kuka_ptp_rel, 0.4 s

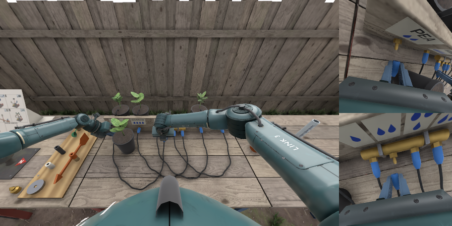R joints 77 1 -110 68 -114 63 -102, 522 31 50, 29 -1 -96, 0 -100 1, 18. L joints 65 55 -93 69 118 -43 -1, 545 326 52, 28 -46 -84, 0 -88 48, 18. Torso joints 473. Base. Head 0 41. Camera 113 0 609, 75 0 -66, 0 -100 0

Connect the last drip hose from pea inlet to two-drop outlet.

R: PTP_REL {A1 -0.31, A2 -0.44, A3 0.78, A4 -4.55, A5 2.18, A6 -0.93, A7 -5.26}
R: GRIP(0.0)
L: PTP_REL {A1 -0.40, A2 -3.79, A3 2.00, A4 -7.68, A5 1.85, A6 -3.13, A7 -3.83}
L: GRIP(0.2)
